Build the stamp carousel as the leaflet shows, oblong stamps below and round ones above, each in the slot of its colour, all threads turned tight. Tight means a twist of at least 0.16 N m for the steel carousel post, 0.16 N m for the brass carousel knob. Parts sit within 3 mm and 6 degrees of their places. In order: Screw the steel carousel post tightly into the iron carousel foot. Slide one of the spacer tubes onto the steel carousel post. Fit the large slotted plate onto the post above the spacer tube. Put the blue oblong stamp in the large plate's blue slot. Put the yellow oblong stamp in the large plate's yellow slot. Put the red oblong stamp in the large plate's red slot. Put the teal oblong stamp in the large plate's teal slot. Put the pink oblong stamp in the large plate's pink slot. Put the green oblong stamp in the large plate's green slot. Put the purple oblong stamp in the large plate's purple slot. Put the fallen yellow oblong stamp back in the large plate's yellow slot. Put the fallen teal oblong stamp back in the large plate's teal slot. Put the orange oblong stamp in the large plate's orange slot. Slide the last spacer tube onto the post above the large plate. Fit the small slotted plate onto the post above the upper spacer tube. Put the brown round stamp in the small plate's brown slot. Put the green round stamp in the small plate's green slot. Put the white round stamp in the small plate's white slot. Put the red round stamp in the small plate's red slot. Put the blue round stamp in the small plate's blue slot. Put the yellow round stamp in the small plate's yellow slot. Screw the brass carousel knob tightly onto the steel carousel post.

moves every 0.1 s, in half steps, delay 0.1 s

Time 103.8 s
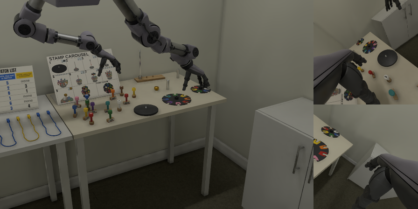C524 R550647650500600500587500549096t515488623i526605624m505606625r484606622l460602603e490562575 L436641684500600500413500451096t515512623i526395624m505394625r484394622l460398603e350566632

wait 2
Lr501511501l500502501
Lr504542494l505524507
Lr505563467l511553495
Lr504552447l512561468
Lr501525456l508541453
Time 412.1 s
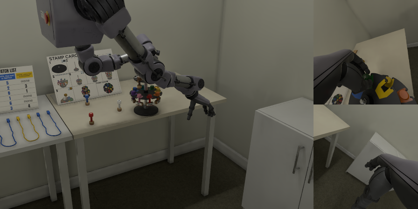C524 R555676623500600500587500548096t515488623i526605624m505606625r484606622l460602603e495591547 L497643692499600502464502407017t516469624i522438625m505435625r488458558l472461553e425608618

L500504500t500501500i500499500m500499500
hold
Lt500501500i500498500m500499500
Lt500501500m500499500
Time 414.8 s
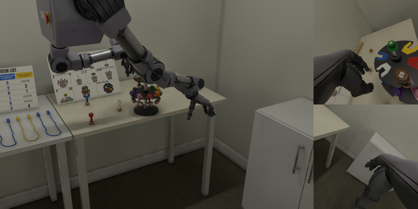C524 R555676623500600500587500549096t515488623i526605624m505606625r484606622l460602603e495591547 L463644689500600501464501407033t515477624i523429625m505429625r489460566l473462559e386606622

L446584482497498499500
L446586487
L457572489
L470552493
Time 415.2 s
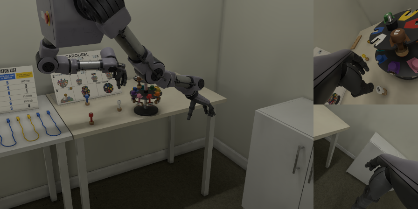C524 R555676623500600500587500548096t515488623i526605624m505606625r484606622l460602603e495591547 L451661685500600500464500407033t515477624i523429625m505429625r489460566l473462559e375604615

L485528498
hold
L500500500
hold
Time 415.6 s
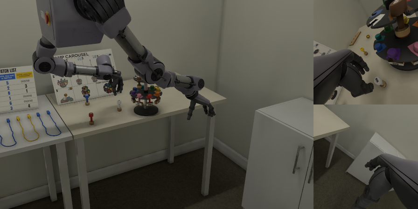C524 R555676623500600500587500548096t515488623i526605624m505606625r484606622l460602603e495591547 L447669684500600500464500407033t515477624i523429625m505429625r489460566l473462559e373604613

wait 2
L506520498500502500500
L512540497
L514550496
L511546495
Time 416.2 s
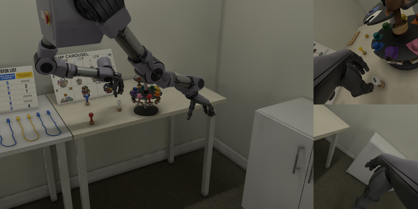C524 R555676623500600500587500549096t515488623i526605624m505606625r484606622l460602603e495591547 L448673683500600500464500407033t515477624i523429625m505429625r489460566l473462559e376605612

L506538498
L502530499
L500518500
hold
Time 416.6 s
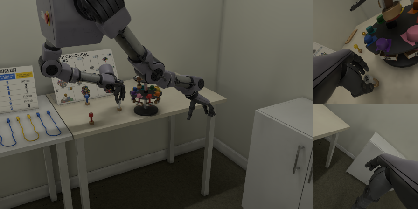C524 R555676623500600500587500548096t515488623i526605624m505606625r484606622l460602603e495591547 L450681683500600500464500407033t515477624i523429625m505429625r489460566l473462559e381607610

hold
Li500501500m500501500
Lt500496500i500505500m500504500
hold
Li500505500m500504500
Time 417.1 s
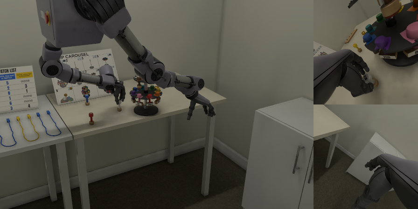C524 R555676623500600500587500548096t515488623i526605624m505606625r484606622l460602603e495591547 L450682683500600500464500407029t515476624i522431625m505431625r489460566l473462559e381607610

Lt500497500i500505500m500504500
Li500505500m500504500
Lt500497500i500505500m500504500
Lt500497500i500505500m500504500
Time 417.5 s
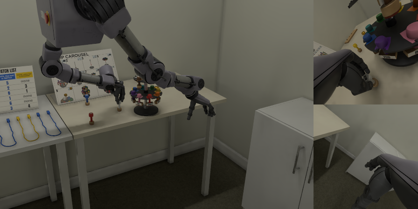C524 R555676623500600500587500548096t515488623i526605624m505606625r484606622l460602603e495591547 L450682683500600500464500407021t515472624i522438625m505436625r489460566l473462559e381607610

Lt500501500i500505500m500505500
Lt500499500i500501500m500501500
Lt500494499i500502499m500501499r500500499l500500499
Lt501487497i500502498m500502498r500500497l500500497
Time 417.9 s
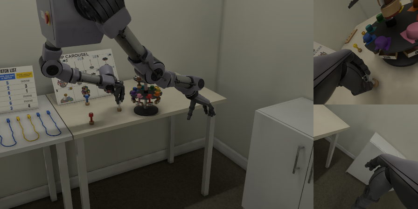C524 R555676623500600500587500548096t515488623i526605624m505606625r484606622l460602603e495591547 L450682683500600500464500407019t515473624i522440626m505438625r489460566l473462559e381607610

Li500504498m500504498
Lt501488497i499506498m500506498r500500497
Lt501490497r500500497l500500498
Ll500500498
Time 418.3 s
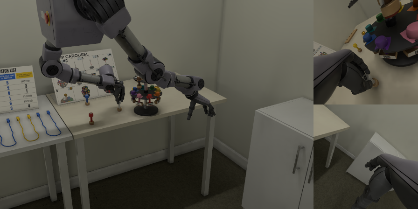C524 R555676623500600500587500548096t515488623i526605624m505606625r484606622l460602603e495591547 L449682683500600500464500407017t515470624i522440625m505437625r489460562l473462557e381607610

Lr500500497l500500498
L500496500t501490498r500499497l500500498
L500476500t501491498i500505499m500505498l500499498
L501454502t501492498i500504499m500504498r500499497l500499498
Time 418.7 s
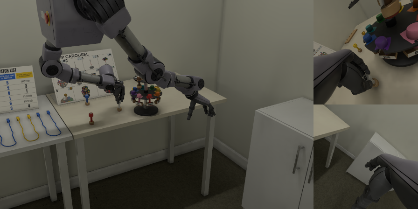C524 R555676623500600500587500548096t515488623i526605624m505606625r484606622l460602603e495591547 L450681683500600500464500407017t515471624i522440625m505438625r488459559l473462554e381607610

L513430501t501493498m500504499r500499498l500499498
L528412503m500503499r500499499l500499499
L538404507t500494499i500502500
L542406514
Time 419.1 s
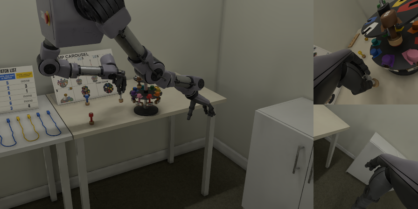C524 R555676623500600500587500549096t515488623i526605624m505606625r484606622l460602603e495591547 L453665683500600500464500407016t516471624i522441625m505437625r488458557l473461552e378606612

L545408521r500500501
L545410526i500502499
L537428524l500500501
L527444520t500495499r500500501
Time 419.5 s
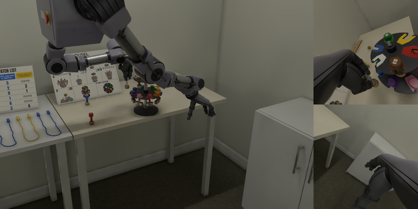C524 R555676623500600500587500548096t515488623i526605624m505606625r484606622l460602603e495591547 L462646687500600500464500407017t515471624i522441625m505437625r488458558l472461552e384607619

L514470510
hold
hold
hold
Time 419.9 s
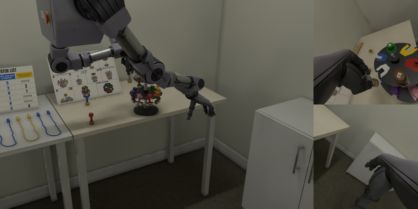C524 R555676623500600500587500548096t515488623i526605624m505606625r484606622l460602603e495591547 L465641689500600500464500407017t515471624i522441625m505437625r488458558l472461553e388606623

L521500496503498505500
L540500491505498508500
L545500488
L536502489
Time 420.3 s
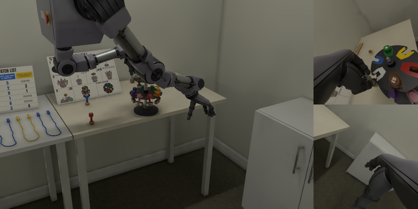C524 R555675623500600500587500548096t515488623i526605624m505606625r484606622l460602603e495591547 L470641688497600502464501407017t515471624i522441625m505437625r488458558l472461553e395609620

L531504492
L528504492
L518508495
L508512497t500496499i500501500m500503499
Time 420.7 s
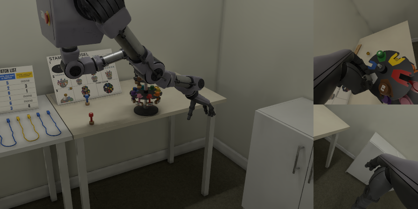C524 R555675623500600500587500548096t515488623i526605624m505606625r484606622l460602603e495591547 L476641686496600502464501407017t515471624i522441625m505437625r488458558l472461553e404610615

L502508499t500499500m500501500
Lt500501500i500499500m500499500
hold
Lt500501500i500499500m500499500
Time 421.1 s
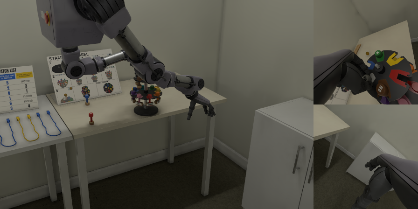C524 R555676623500600500587500548096t515488623i526605624m505606625r484606622l460602603e495591547 L477643686496600503464501407019t515472625i522440625m505437626r488458558l472461553e405611614

Lt500501500i500498500m500499500
Lt500503500i500497500m500497500
Lt500506500i501491500m500493500r500501502l500501502
Li501490500r500501505l500501504
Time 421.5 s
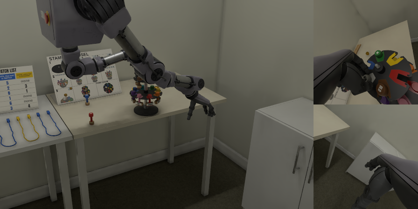C524 R555676623500600500587500548096t515488623i526605624m505606625r484606622l460602603e495591547 L477643686496600503464501407023t515474625i522438625m505434626r488458558l472461553e405611614

Lt500503500r500501505l500501504
Lr500501505l500501504
hold
Lr500501502
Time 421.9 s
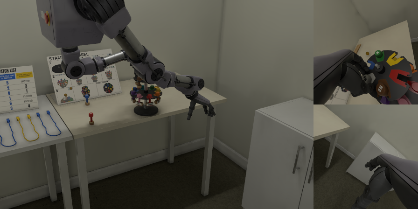C524 R555676623500600500587500548096t515488623i526605624m505606625r484606622l460602603e495591547 L477643686496600503464501407034t515478624i523429625m505429626r489459564l473462557e405611614

Ll500500501
Lr500500501
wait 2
L500476500
L495456496
L475462480
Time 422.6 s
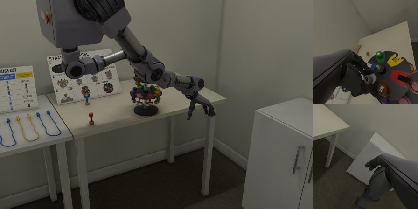C524 R555676623500600500587500548096t515488623i526605624m505606625r484606622l460602603e495591547 L477640686497600503464501407034t515478625i523429625m505429626r489460566l473462559e405611615

L450484459
L431510440
L424524433499500498500
L421532432
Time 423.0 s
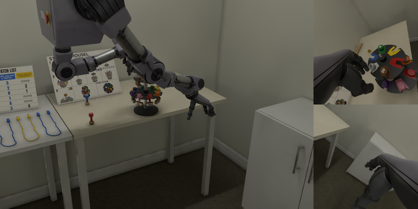C524 R555676623500600500587500549096t515488623i526605624m505606625r484606622l460602603e495591547 L466638677497600503464501407034t515478625i523428625m505429626r489460566l473462559e396611609

L420536435
L419540436497500499500
L418544439
L418548443499500498500
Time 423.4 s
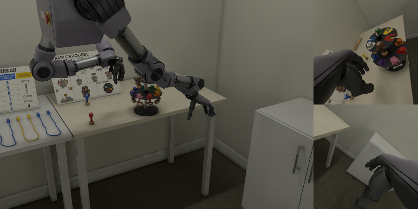C524 R555676623500600500587500549096t515488623i526605624m505606625r484606622l460602603e495591547 L449645663498600502464501407034t515478625i523428625m505429626r489460566l473462559e376606595

L418552446499500498500
L419554447
L418556450499500498500
L419556452
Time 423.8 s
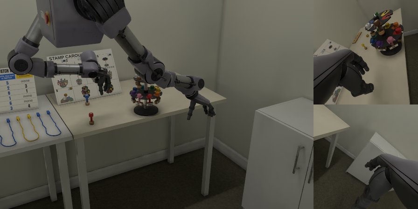C524 R555676623500600500587500549096t515488623i526605624m505606625r484606622l460602603e495591547 L431656651498600501464501407034t515478625i523428625m505429626r489460566l473462559e359595583

L423554454499500498500
L435548461
L453536471499500498500
L474518486
